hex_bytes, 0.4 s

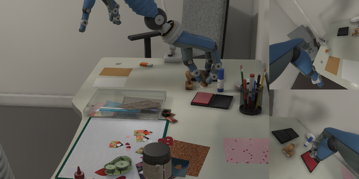R 234 673 1621, 17 99 1, 97 -17 18, 1, tips 27 60 198, 37 86 199, 6 88 200, -22 82 194. L -185 549 1996, 0 100 0, -82 0 -57, 154, tips 26 17 196, 37 -167 199, 7 -168 200, -22 -169 194. Camera 1520, -2 41 91, 100 5 0

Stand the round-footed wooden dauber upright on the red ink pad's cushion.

7C67CD8858017FA80CFFF8008008008008008008008008008008008008037FD803800800800000800800800800800800800800800800800800
